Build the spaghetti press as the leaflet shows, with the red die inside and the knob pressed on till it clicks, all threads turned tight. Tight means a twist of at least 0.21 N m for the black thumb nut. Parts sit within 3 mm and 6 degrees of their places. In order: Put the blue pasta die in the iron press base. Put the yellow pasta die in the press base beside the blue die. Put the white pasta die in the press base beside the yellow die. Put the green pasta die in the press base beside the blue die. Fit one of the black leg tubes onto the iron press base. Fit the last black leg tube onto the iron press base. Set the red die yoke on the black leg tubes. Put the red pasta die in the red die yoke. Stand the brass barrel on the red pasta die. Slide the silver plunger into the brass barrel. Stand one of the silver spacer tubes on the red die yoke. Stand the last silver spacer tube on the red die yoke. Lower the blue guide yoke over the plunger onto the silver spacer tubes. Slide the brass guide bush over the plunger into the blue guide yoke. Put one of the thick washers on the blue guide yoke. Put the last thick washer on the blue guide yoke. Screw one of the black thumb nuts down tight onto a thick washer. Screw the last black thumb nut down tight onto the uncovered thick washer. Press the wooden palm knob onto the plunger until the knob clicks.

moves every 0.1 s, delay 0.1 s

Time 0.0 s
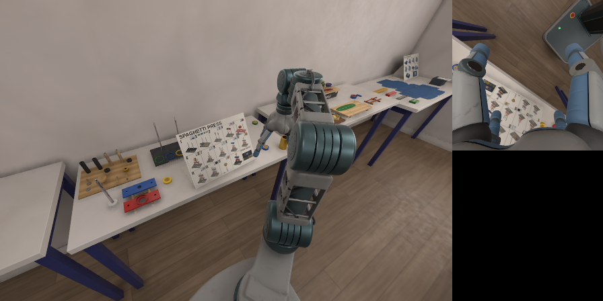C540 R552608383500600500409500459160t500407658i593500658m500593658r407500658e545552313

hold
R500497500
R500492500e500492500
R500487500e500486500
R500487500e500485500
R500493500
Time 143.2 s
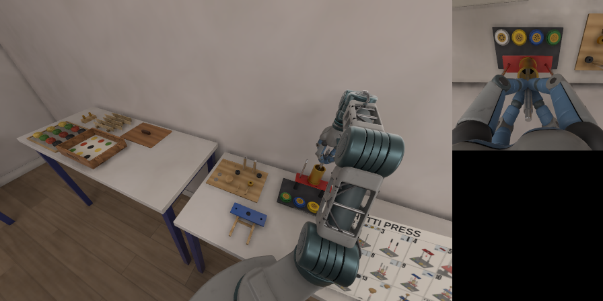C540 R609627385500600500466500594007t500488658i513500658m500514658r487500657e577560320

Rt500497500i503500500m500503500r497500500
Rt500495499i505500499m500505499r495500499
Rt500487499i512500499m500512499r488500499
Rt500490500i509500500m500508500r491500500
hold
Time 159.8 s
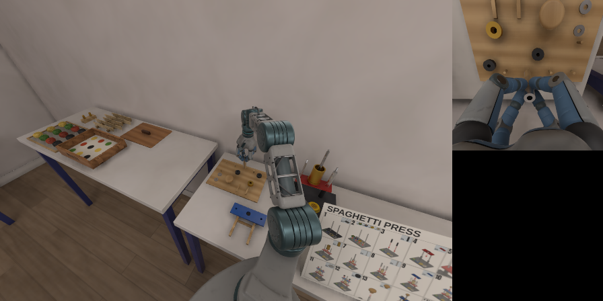C540 R531660428500600500466500594012t500487657i516500657m500518657r486500656e541576358

R531460486
R535460483
R537461482
R537462480
R537463479
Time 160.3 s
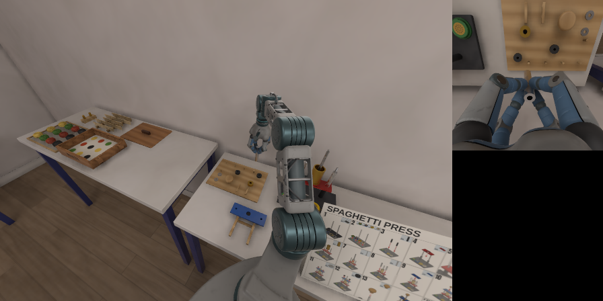C540 R548639420500600501466499594012t500487657i516500657m500518657r486500656e551566346

R537463478e519491479
R537464478
R538466477
R539467476t500510495i483501490r515501492e521495482
R541470475i482501490m501481490r515501492e522498483
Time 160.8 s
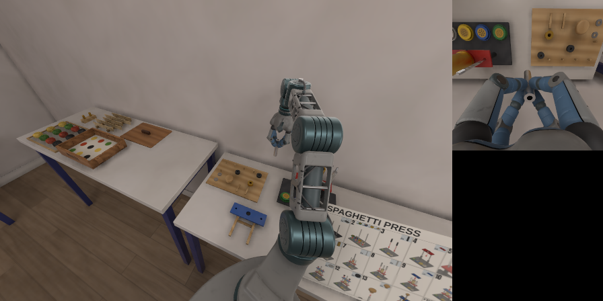C540 R568620408500600501466500594012t500487657i516500657m500518657r486500656e561562335

R543474475i483501490m501481490r515501492e520498484
R542479476i483501491m501481490r515501492e518498485
R540484477i483501491m501481490r515501492
R535493480i483502491m501481490r515502492
R525504486i483502490m501481490r515502491
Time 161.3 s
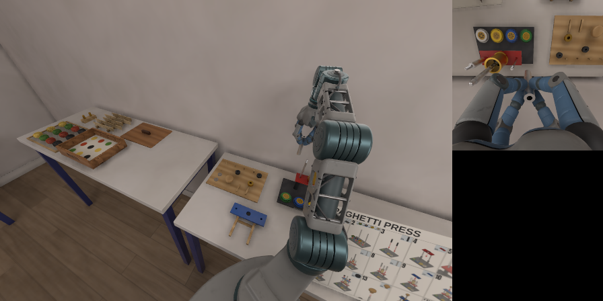C540 R589609395500600500466499594012t500487657i516500657m500518657r485500657e570561327

R514508493i483502490r515502491
Ri483502490m501481489r515502491
R501501499i483502490m501481489r515502491
Ri483502491m501481490r515502492
R500500500i483502491m501481490r515502492
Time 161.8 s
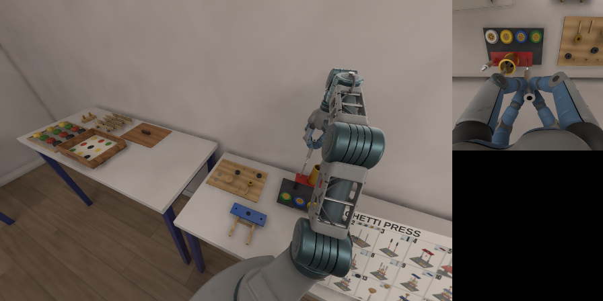C540 R595611392500600500466500594012t500487657i516500657m500518657r485500656e572560325

Ri483502491m501481490r515502492
R499501500i483502491m501481490r515502492
R499503499i483502491m501481490r515502492
R500504499i483502491m501481490r515502492
R500504500i483502491m501481490r515502492
